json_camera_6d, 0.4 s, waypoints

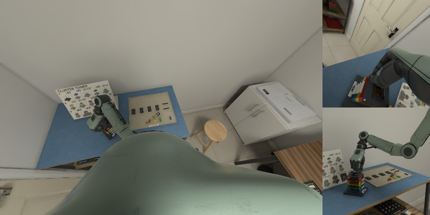R -443 158 806, -2 52 86, -75 56 -35, 4, tips 20 39 148, 21 70 151, 8 54 76, -13 52 67. Base. Camera 941, 0 -53 -85
{"arm": {"position": [-0.443, 0.158, 0.806], "rotation": [0.665, 0.645, -0.376, -0.746, 0.564, -0.353], "gripper": 0.004, "thumb": [0.020, 0.039, 0.148], "index": [0.021, 0.070, 0.151], "middle": [0.008, 0.054, 0.076], "ring": [-0.013, 0.052, 0.067]}, "base": [0.000, 0.000, 0.000]}

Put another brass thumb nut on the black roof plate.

{"arm": {"position": [-0.443, 0.161, 0.809], "rotation": [0.666, 0.644, -0.376, -0.746, 0.565, -0.353], "gripper": 0.000, "thumb": [0.021, 0.052, 0.145], "index": [0.023, 0.057, 0.147], "middle": [0.008, 0.054, 0.076], "ring": [-0.013, 0.052, 0.067]}, "base": [0.000, 0.000, 0.000]}
